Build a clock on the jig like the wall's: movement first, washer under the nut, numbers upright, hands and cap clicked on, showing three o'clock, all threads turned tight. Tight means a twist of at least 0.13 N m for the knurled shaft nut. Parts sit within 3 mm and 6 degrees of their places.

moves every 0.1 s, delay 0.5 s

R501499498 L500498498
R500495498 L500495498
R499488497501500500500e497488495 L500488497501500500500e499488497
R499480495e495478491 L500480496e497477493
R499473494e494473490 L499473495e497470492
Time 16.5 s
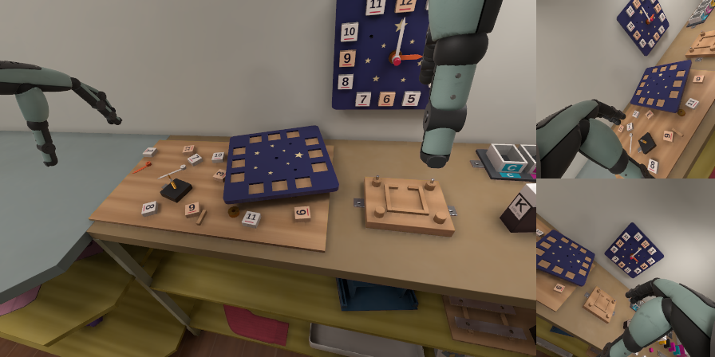C542 R524525286500600500542500591081t513490603i518589604m503590605e580488228 L432544322500600500458500409081t513510603i518411604m503410605e373545270 E526528

R500472496e494475492 L500471496e499469495
R501476499500500500500e495477494 L501475499e499471495
R502481501e496479496 L501480500e498475494
R502481501e496479496 L501480500e498476495
R501480500e496479495 L501479499e498475495
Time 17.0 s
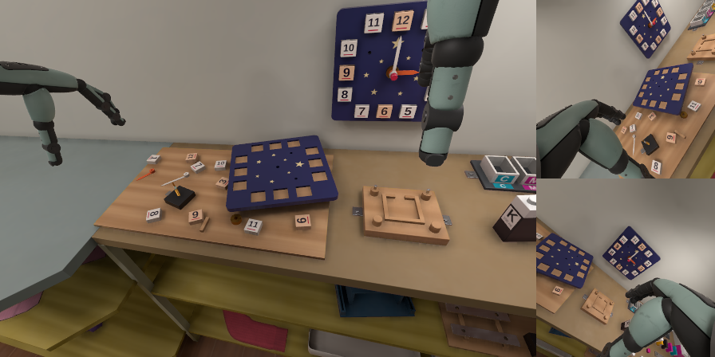C540 R525525288500600501543499590081t513490603i518589604m503590605e580489228 L433544325500600501457500410081t513510603i518411604m503410605e374547272 E526528

R501481499e497480496 L501481499e498476495
R501482499e497480497 L501482499e499476496
R502485500e497480498 L501484500e498476495
R502492501e499486500 L502490500500500500500e498482496
R502498501499500501500e499495502 L502497500e500493499
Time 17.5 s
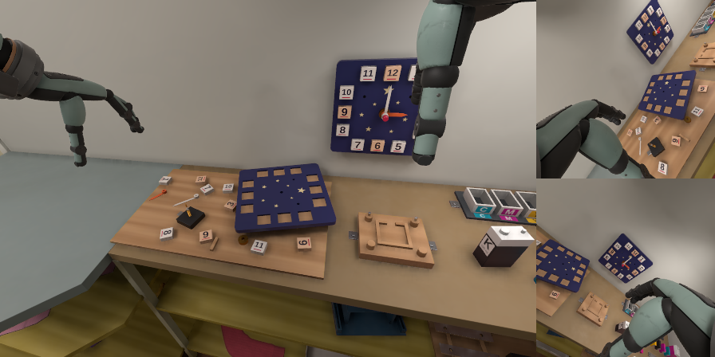C537 R530528296500600501543499590081t513490603i518589604m503590605e581491232 L438547334500600500457500410081t513510603i518411604m503410605e377546279 E526528

R501500500e499501502
R501499499500500500500
L500497498500500500500
R500497497 L500497497
hold
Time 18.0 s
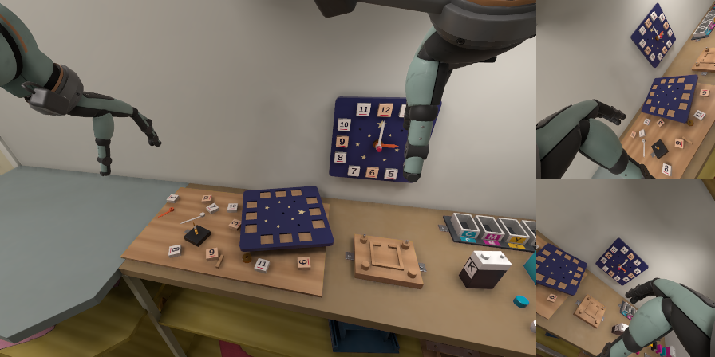C534 R533534303500600500544500590081t513490603i518589604m503590605e583493236 L442552341500600500456500410081t513510603i518411604m503410605e380546284 E526527

R498499497499500501500
R496503497497499504500
R493507496496498508500e505505504
R490509493494497511500e507506505
R486511491491496514500e508509507
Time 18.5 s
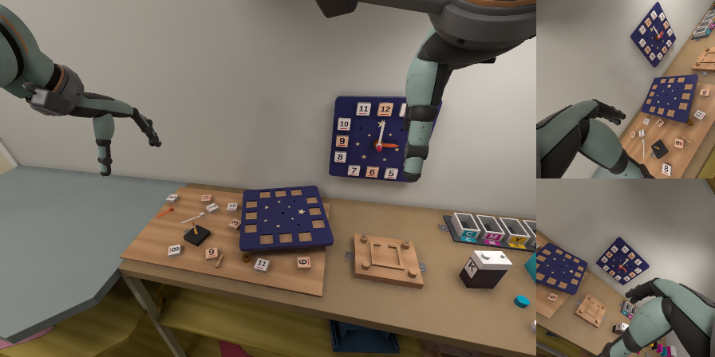C534 R533533303500600500544500590081t513490603i518589604m503590605e583493236 L441552341500600500456500410081t513510603i518411604m503410605e379546283 E526528

R482511489489496518500e510512509
R478510487487497522500e513515510
R476507485485497526500e514517510
R474502483484497529500e516520510
R473495482482499533500e518523510
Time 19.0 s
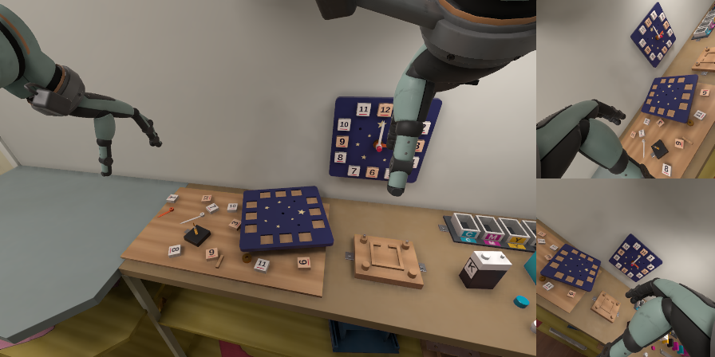C534 R529538301487599491540513591081t513490603i518589604m503590605e585495237 L442552341500600500456500410081t513510603i518411604m503410605e379546283 E526528

R473487483480501536500e519525510
R476478486479503539500e520528509
R481468490476506542500e521531508
R490459497473509543500e521533507
R501453506471511544500e521535505
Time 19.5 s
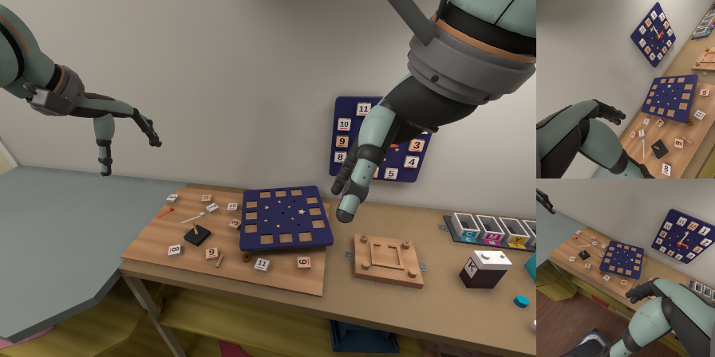C534 R514541293446577465519551584081t513490603i518589604m503590605e591503242 L442552341500600500456500410081t513510603i518411604m503410605e379546283 E526528

R514451517469514545500e522538502
R528452528465516546500e521540500
R542458537462517545500e521542497
R556470545459517543500e520542494
R566486551456517542500e518540491
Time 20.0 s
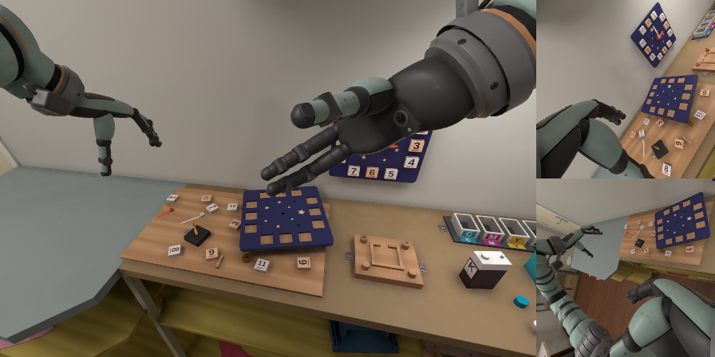C534 R502523289410500456474580554081t513490603i518589604m503590605e602518246 L442552341500600500456500410081t513510603i518411604m503410605e379546283 E526528

R574505553453516541500e517541488
R577523550451514539500e516542485
R575542543450512537500e514542483
R571558534450510535500e513540479
R566570523450507534500e511537477
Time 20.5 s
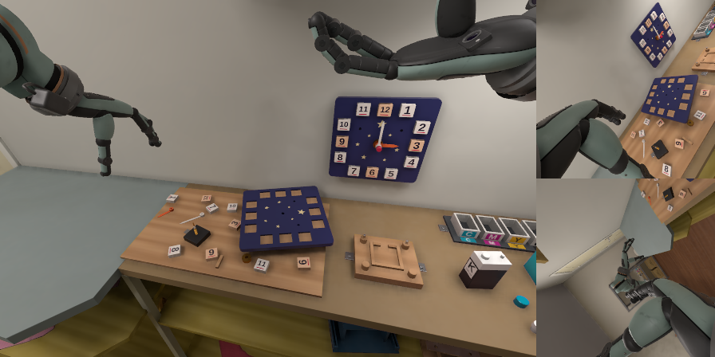C534 R524500310441420514422560518081t513490603i518589604m503590605e613537245 L441552341500600500456500410081t513510603i518411604m503410605e379546283 E526528

R561579511450505533500e509535475
R556584498450504531500e508531472
R555586485450504530500e508525468
R561586472451506526500e508518464
R571579461454508520500e507509463
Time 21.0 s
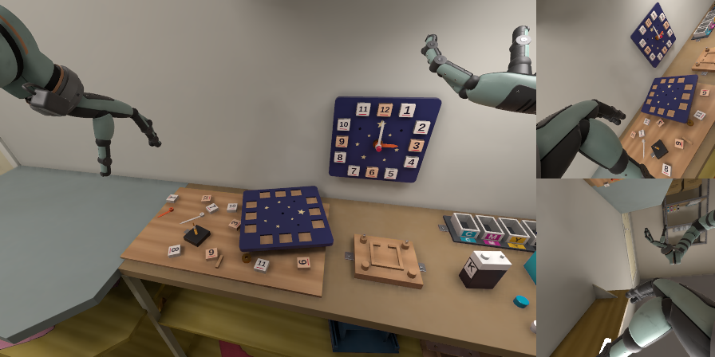C534 R566522337504454589400505507081t513490603i518589604m503590605e621558236 L441552341500600500456500410081t513510603i518411604m503410605e379546283 E526528

R576568452459510514500e506502465
R573556445463511510500e505497468
R566545440466511509500e504494472
R556534439470510508500e502493474
R547525440474509507500e501492477
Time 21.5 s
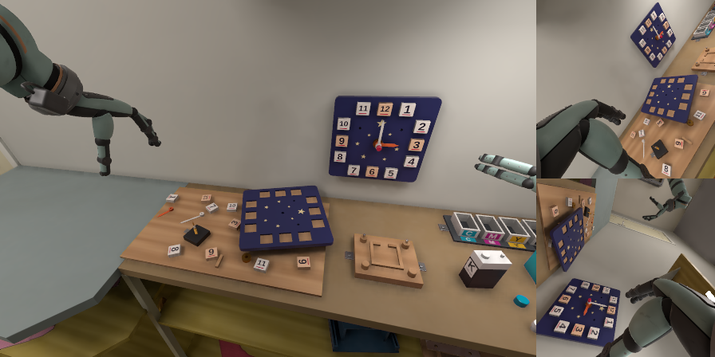C534 R599573330514549586411468533081t513490603i518589604m503590605e626573218 L441552341500600500456500410081t513510603i518411604m503410605e379546283 E526528

R539517442477507507500e501490482
R532511447480506506500e500491484
R526506453483505505500e500492488
R520503461486504504500e500493491
R515501469489504502500e500494493
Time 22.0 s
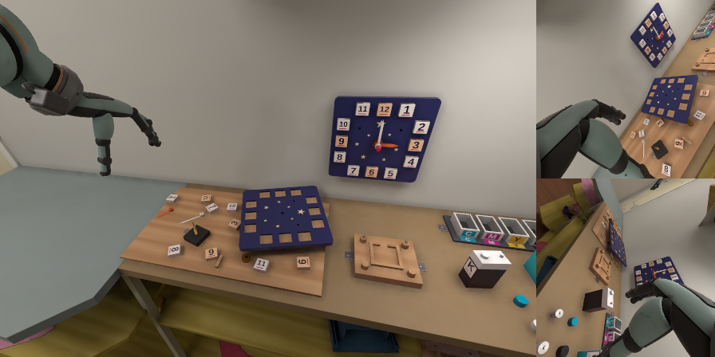C534 R634601297510592538426482565081t513490603i518589604m503590605e628573200 L441552341500600500456500410081t513510603i518411604m503410605e379546283 E526528

R511499476492503501500e500496495
R507498484495501501500
R503499491
hold
hold
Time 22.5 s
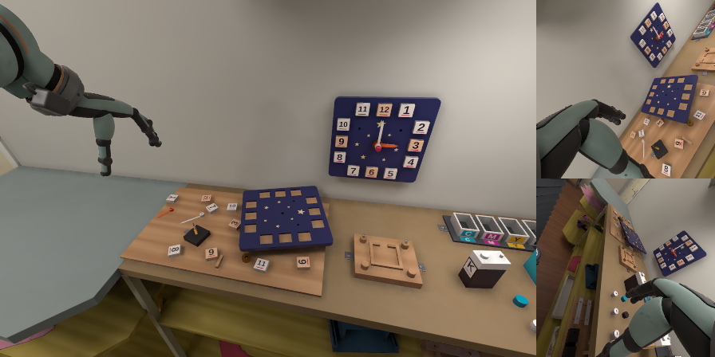C534 R648607271501600506434496575081t513490603i518589604m503590605e628568191 L441552341500600500456500410081t513510603i518411604m503410605e379546283 E526528

hold
hold
R499498499
R498497499
hold
R499498499
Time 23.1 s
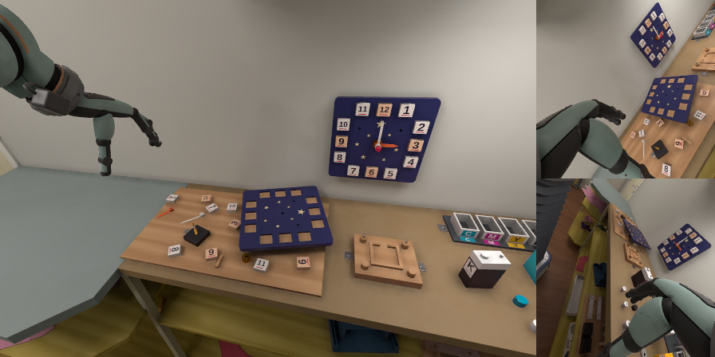C534 R651607265500600500435500576081t513490603i518589604m503590605e628567189 L441552341500600500456500410081t513510603i518411604m503410605e379546283 E526528

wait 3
L500501501
L500507504500500499500
L501514508499499499500e501506504
L504520512499499499500e502511508
L507526515499500498500e503514510
L510532516499501498500e503515510
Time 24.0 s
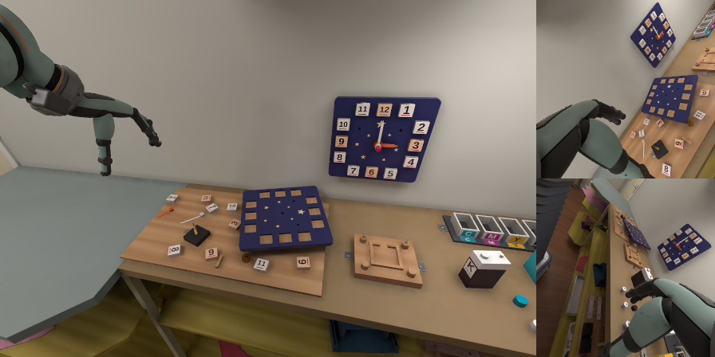C534 R651607265500600500435500576081t513490603i518589604m503590605e628566188 L441552341500600500456500410081t513510603i518411604m503410605e379546283 E526528

L513537516499502498500e504513510
L517541515500503498500e506517513
Re500501501 L522543514500504499500e508518516
Re500500501 L526543511500506500500e510516517
L529543507501508500500e511516517
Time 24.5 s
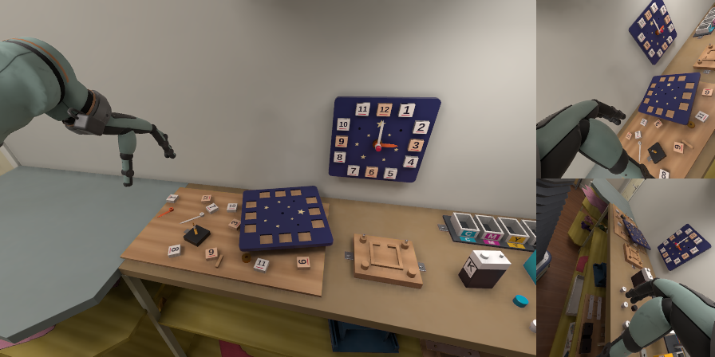C534 R651607265500600500435500576081t513490603i518589604m503590605e628566188 L444564348502600498457499410081t513510603i518411604m503410605e379550286 E526528

L530541504502509500500e511514516
L530538500502509500500e514512517
L528533497502510500500e513509515
L525528495502510501500e512507514
L520522494502508501500e511506512
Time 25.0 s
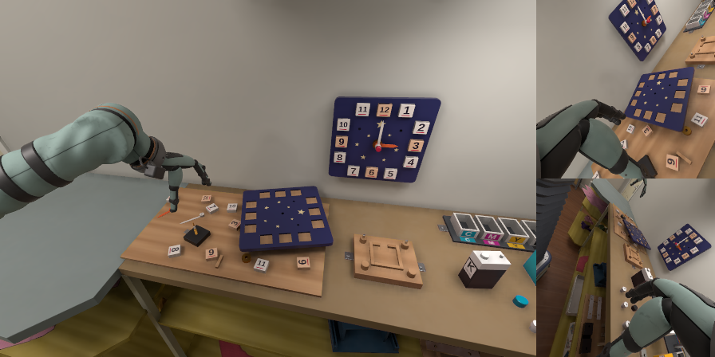C534 R651607265500600500435500576081t513490603i518589604m503590605e628566188 L456587355503600496450498414081t513510603i518411604m503410605e383558294 E526528

L515516495502506500500e508505508
L509509496501504500500e505502505
L504503497e504501504
L500501498500501500500
hold
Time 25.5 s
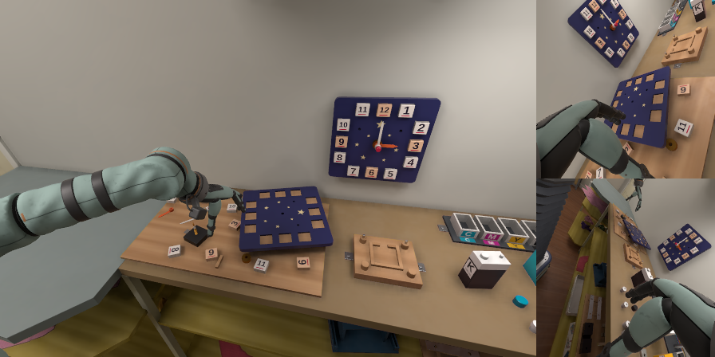C534 R651607265500600500435500576081t513490603i518589604m503590605e628566188 L471607355500600499435499424081t513510603i518411604m503410605e390563302 E526528

L499498500
hold
E491506
E468523
E439543
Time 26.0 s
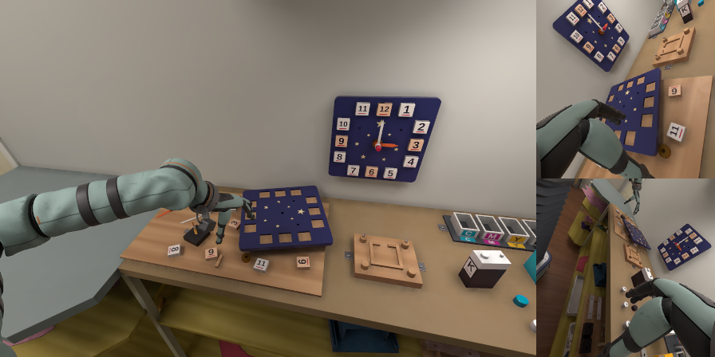C534 R651606264500600500435500576081t513490603i518589604m503590605e628566188 L475611353499600500431500428081t513510603i518411604m503410605e392564304 E526528

E420557
E421556
E443540
hold
hold
hold
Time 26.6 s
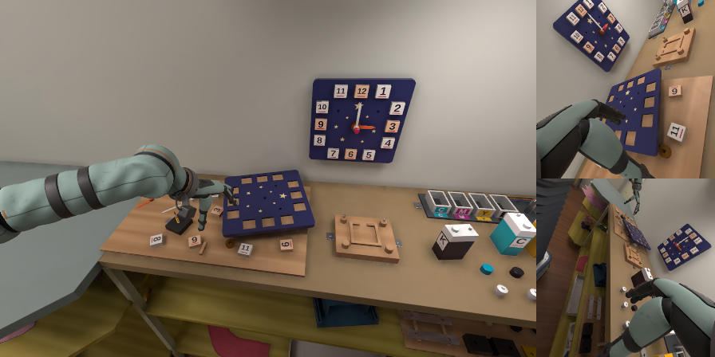C539 R645604282500600500427500569081t513490603i518589604m503590605e632564203 L461609350500600500440500420081t513510603i518411604m503410605e384562292 E520532

hold
hold
hold
hold
B507502507
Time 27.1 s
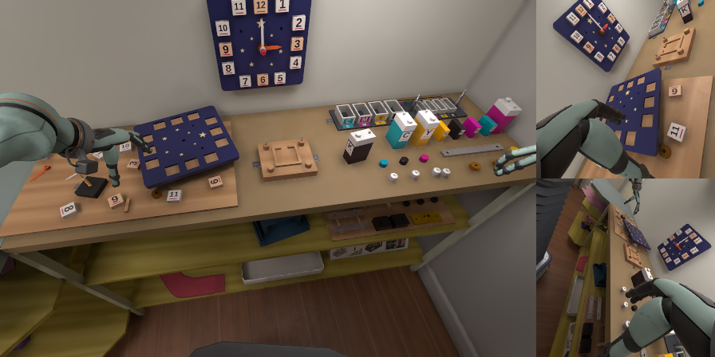C551 R624600322500600500411500545081t513490603i518589604m503590605e633559243 L427604336500600500465500406081t513510603i518411604m503410605e370558258 E503544

B520505522
B535509537
B545513547
B547514550
B542512545
B532509534
L501493490 B517505518
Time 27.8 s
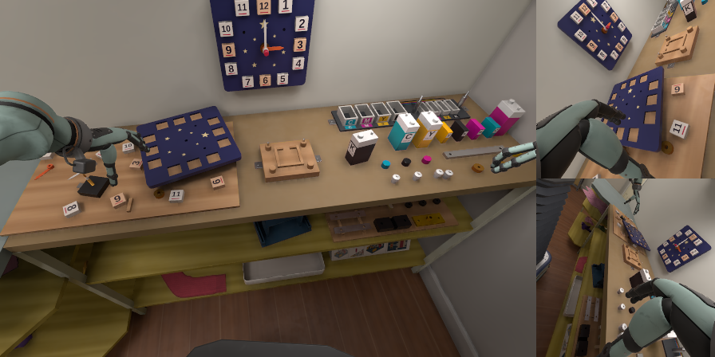C551 R623600324500600501411499545081t513490603i518589604m503590605e632560247 L427603337499600501465500406081t513510603i518411604m503410605e370558261 E503544

hold
L502495494501500500500
R502499497500501501500
R500501503 L500501503
hold
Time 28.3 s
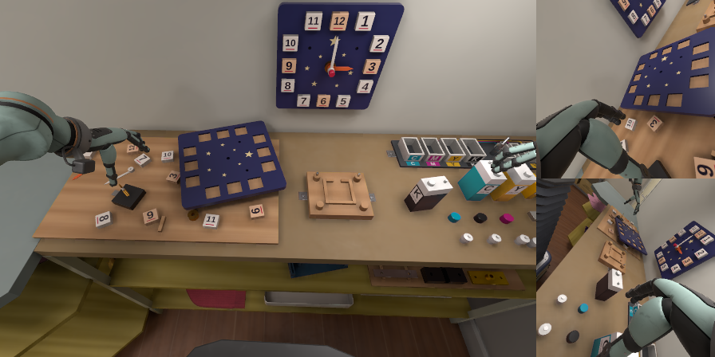C552 R624600321500600499411501545081t513490603i518589604m503590605e634559240 L427605334500600499465499406081t513510603i518411604m503410605e371557254 E503544

hold
hold
hold
hold
L490497499t500499500i500501500m500501500
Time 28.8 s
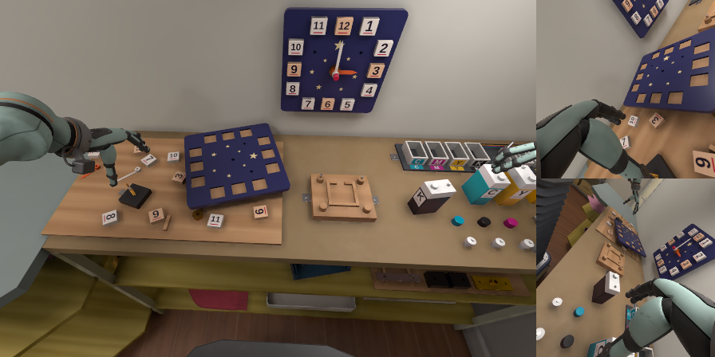C551 R624600323500600500411500545081t513490603i518589604m503590605e633560245 L427604336500600500465500406081t513510603i518411604m503410605e370558259 E503544

L479498500t500494501i500506501m500507500
L476510499t500489501i500507501m500511500
L480523498t500492501i500507501m500505500
L488527498t500494500i500505500m500505500
L496523499t500496501m500502500
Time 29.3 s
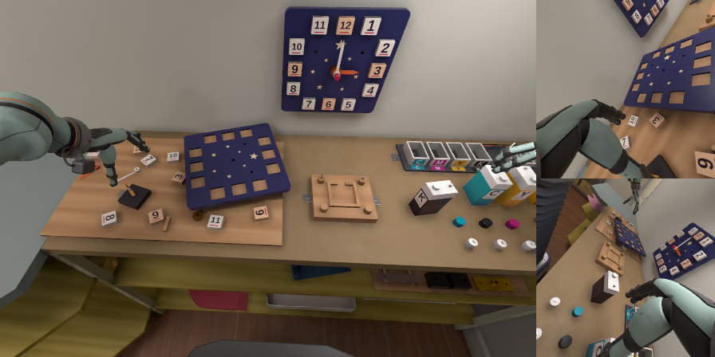C552 R624600323500600500411500545081t513490603i518589604m503590605e633559244 L427604335500600500465500406081t513510603i518411604m503410605e370557258 E503544

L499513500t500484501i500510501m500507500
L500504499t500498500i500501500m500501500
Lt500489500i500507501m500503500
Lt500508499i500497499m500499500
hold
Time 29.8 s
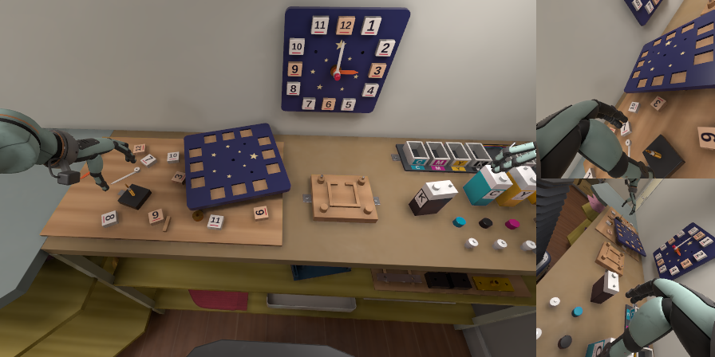C552 R624600323500600500411500545081t513490603i518589604m503590605e633559244 L418612335500600500465500406069t513501605i518420606m504419605e369557253 E503544

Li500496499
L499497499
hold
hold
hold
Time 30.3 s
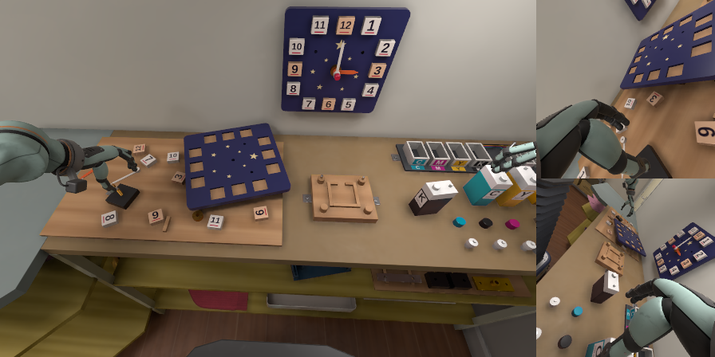C552 R624600323500600500411500545081t513490603i518589604m503590605e633559244 L417615335500600500465500406054t513491605i518426606m504423605e369560253 E503544

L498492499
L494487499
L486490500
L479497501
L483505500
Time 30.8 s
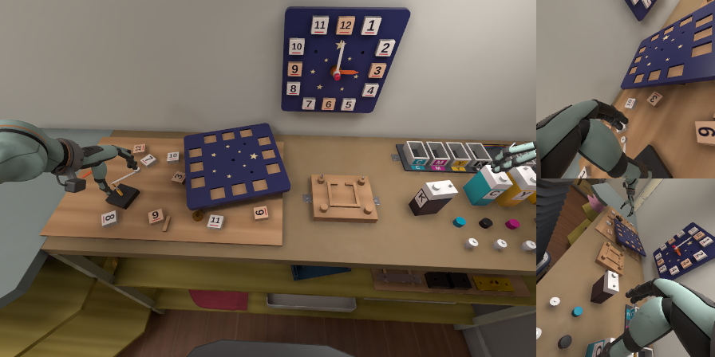C552 R624600323500600500411500545081t513490603i518589604m503590605e633559244 L417615335500600500465500406065t513499605i518422605m504422605e369559252 E503544

L491510499
L497507500
hold
hold
hold
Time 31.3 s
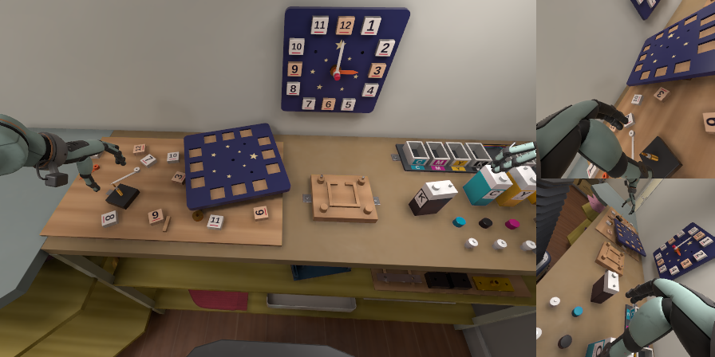C552 R624600323500600500411500545081t513490603i518589604m503590605e633559244 L411612336500600500465500406065t513499605i518422605m504422605e368555251 E503544

hold
L499512499
L498525499
L498529499
L499527499
L499522499
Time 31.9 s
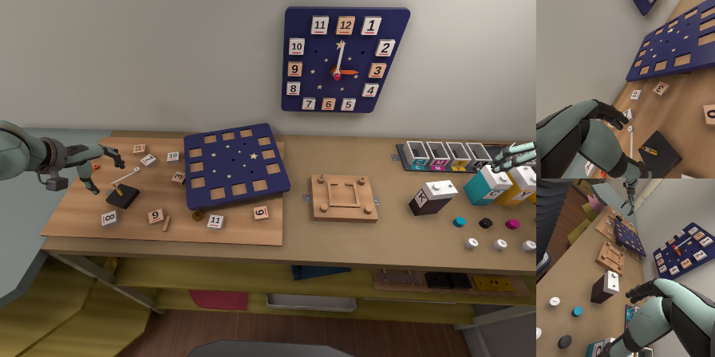C552 R624600323500600500411500545081t513490603i518589604m503590605e633559244 L410615336500600500465500406065t513499605i518422605m504422605e368557250 E503544

L500515499501500500500
L500507499
hold
hold
hold
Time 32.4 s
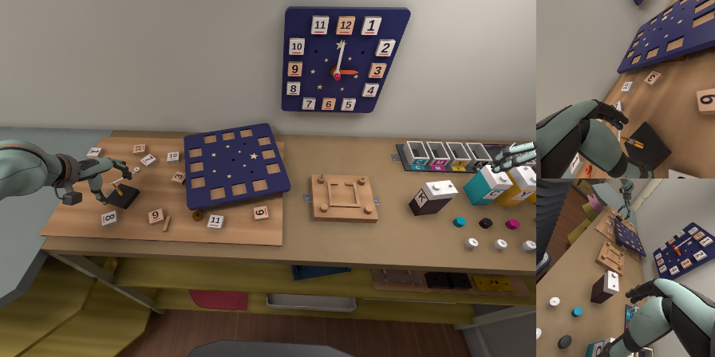C552 R624600323500600500411500545081t513490603i518589604m503590605e633559244 L409627336500600500465500406065t513499605i518422605m504422605e369565250 E503544

Lt500495500i500506500m500505500
hold
Li500506500m500505500
Lt500496500i500506500m500505500
Lt500496500i500506500m500505500
Lt500501500i500501500m500505500
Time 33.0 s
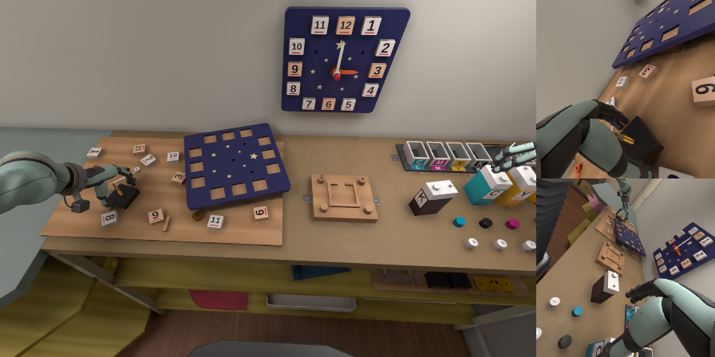C552 R624600323500600500411500545081t513490603i518589604m503590605e633559244 L409632336500600500465500406065t513499605i518422605m504422605e369568250 E503544

Lt500499500i500501500m499500500
Lt500491500i500505500m500501500
Lt501482499i500510499m500503499
Lt501477498i500514499m500507499
L500492499
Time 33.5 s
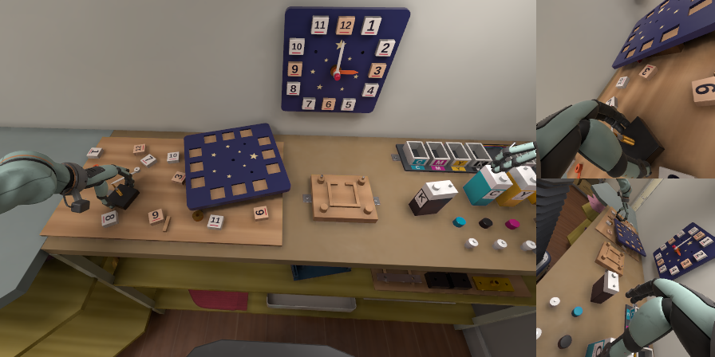C552 R624600323500600500411500545081t513490603i518589604m503590605e633559244 L409632336500600500465500406053t513495605i518430605m504430605e369568250 E503544

L500480499t501478497i499515498m500508498
L506469499500503500500
L518463499500508500500
L532469499500511500500
L545482499500513500500
L552492499500514500500
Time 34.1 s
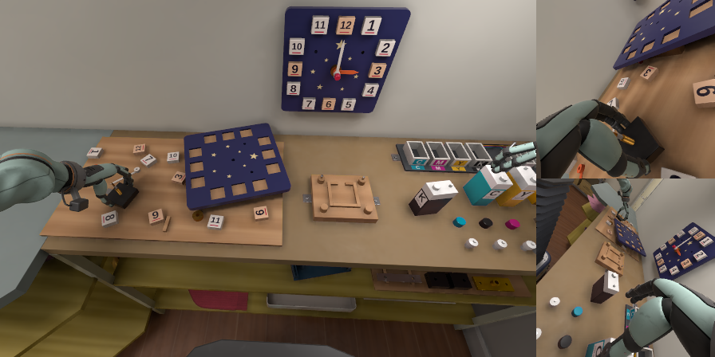C552 R624600323500600500411500545081t513490603i518589604m503590605e633559244 L409629336500600500465500406050t513493605i518431606m503430605e369567250 E503544

L554497499500514499500
L554498499500514499500
L555498498500514500500
L555498498500514500500
L554498498500514499500
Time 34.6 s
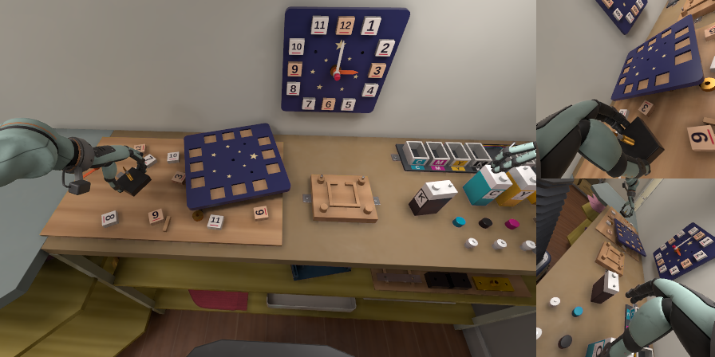C552 R624600323500600500411500545081t513490603i518589604m503590605e633559244 L425616336500600501449500414050t513493605i517431605m503431605e370562255 E503544

L554499499500514499500
L554499499500514499500
L554498499500514500500e537515529
L554498498501514500500
L553498498501514499500
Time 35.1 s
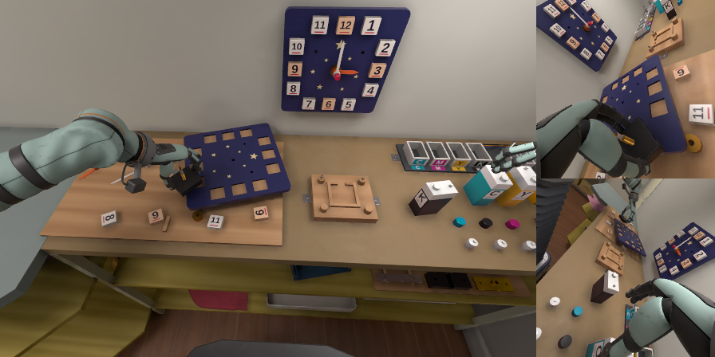C552 R624600323500600500411500545081t513490603i518589604m503590605e633559244 L456615336500600500428500431050t513493605i517431605m503431605e380573271 E503544

L553498499500514499500
L553498499500514499500
L553498498501514499500
L553498498501514499500
L553498499500514500500
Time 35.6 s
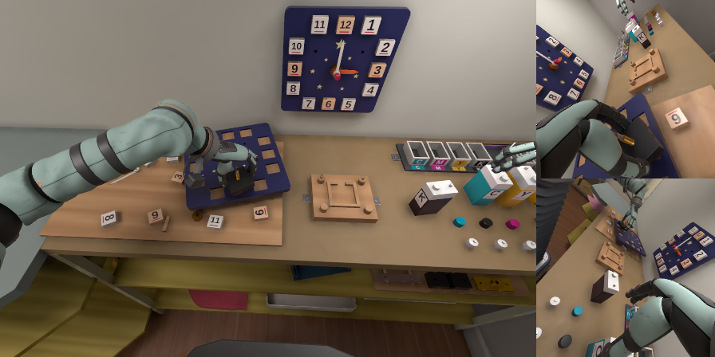C552 R624600323500600500411500545081t513490603i518589604m503590605e633559243 L486616335499600500412500452050t513493605i517431605m503431605e400580288 E503544

L553499499500513500500
L553499499501513499500
L550502499501513499500
L543506499500512499500
L530513499500509499500
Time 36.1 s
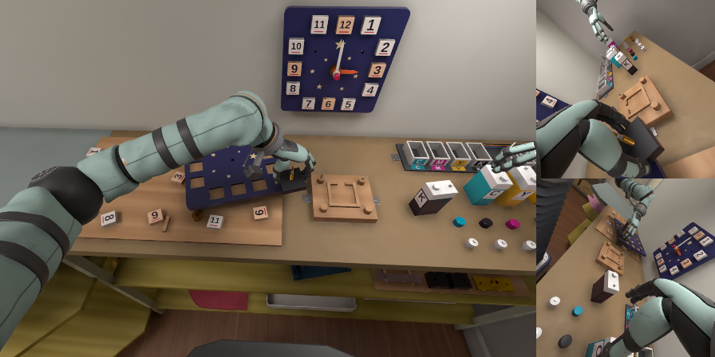C552 R623600323500600500411500545081t513490603i518589604m503590605e633559243 L516615335500600500402500478050t513493605i517431605m503431605e425581299 E503544

L514520500501504499500
L502517500501501499500
L498507500
hold
hold
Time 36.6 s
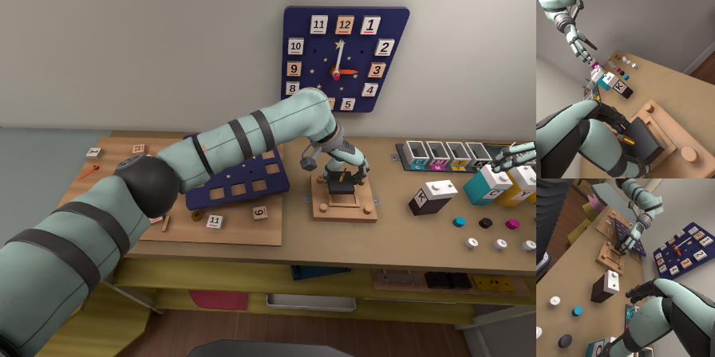C552 R623600323500600500411500545081t513490603i518589604m503590605e632559243 L543618335499600499400499503050t513493605i517431605m503431605e454578301 E503544

hold
L499501498499500500500
L499502499497500500500
L499502499
L499502499499500500500
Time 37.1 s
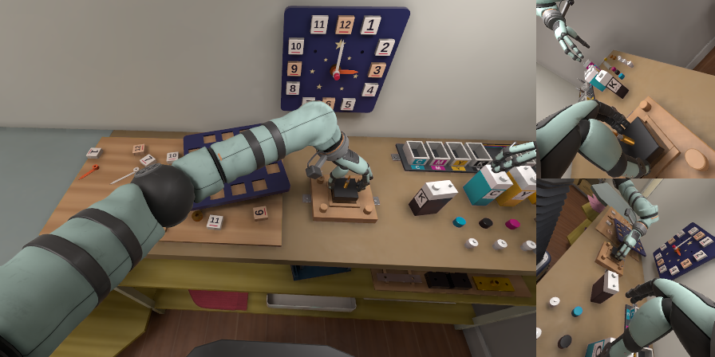C552 R623600323500600500411500545081t513490603i518589604m503590605e633559243 L545624335500600500400500505050t513493605i517431605m503431605e461580299 E503544

L499501499
L499500499
L499500499
L498501498
L498502498t500478497m501506500
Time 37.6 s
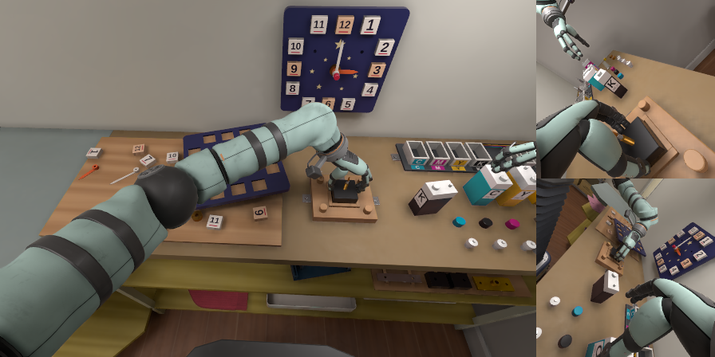C552 R623600323500600500411500545081t513490603i518589604m503590605e632559243 L545626335500600497400500505050t513493605i517431605m503431605e462580298 E503544

L499502499
hold
hold
Lt501483498i500511499m500505499
Lt500494500i500504500m500502500
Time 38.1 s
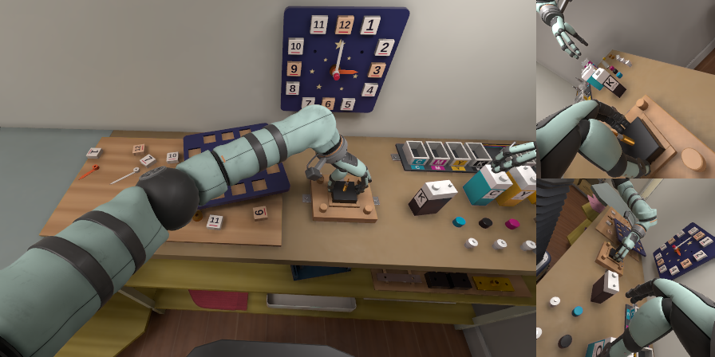C552 R623600323500600500411500545081t513490603i518589604m503590605e632559243 L545627335500600497400500505050t513493605i517431605m503431605e462581298 E503544

Lt500501500i500499500m500499500
Lt500501500i500499500
Lt500502500i500498500m500498500
Lt500502500i500498500m500497500
Lt500505500i500492500m500493500
